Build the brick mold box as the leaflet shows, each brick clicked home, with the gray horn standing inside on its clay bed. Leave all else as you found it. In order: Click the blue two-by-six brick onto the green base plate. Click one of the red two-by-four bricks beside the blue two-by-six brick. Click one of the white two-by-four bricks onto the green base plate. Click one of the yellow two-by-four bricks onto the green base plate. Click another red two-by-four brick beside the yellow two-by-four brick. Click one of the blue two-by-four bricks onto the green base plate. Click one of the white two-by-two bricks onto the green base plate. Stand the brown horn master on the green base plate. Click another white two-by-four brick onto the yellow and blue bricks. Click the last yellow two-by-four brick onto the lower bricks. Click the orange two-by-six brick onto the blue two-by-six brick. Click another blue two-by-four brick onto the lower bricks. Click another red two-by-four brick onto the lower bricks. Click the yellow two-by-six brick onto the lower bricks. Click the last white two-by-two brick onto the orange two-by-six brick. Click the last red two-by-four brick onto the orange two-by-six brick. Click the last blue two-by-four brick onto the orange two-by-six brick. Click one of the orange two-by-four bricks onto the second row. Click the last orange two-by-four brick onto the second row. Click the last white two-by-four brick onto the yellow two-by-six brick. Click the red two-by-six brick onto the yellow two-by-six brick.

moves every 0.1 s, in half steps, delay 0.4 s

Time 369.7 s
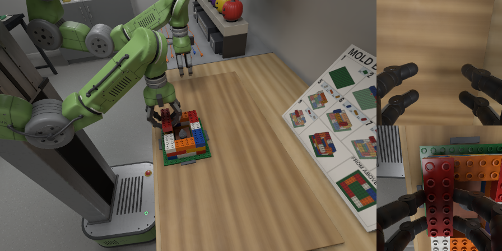C546 R471614367500600500599500517024t518480645i518521645m482521646r482480645e407579335 L486610441500600500484500599049t519533646i518467647m482467647r482533646e412569433

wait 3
R496508499
R493516498500502498500
R495520497e493512496
R498518499e495506497
R500520500e498506499
R500520500e498506499
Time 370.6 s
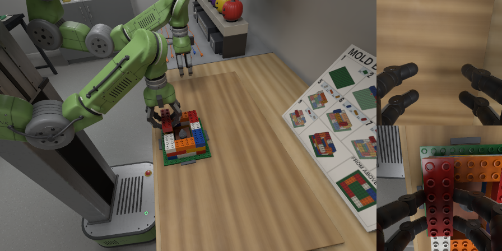C546 R470614367500600500599500517024t518480645i518521645m482521646r482480645e407579335 L486610441500600500484500599049t519533646i518467647m482467647r482533646e412569433

R500514498
R500510498
R498516499
R497530497
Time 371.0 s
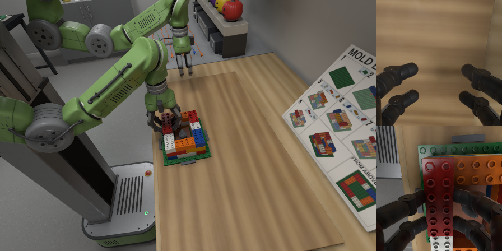C546 R470619367500600500599500516024t518480645i518521645m482521646r482480645e405582334 L486610441500600500483500599049t519533646i518467647m482467647r482533646e412569433

R495540497
R495546497
R495544497
hold
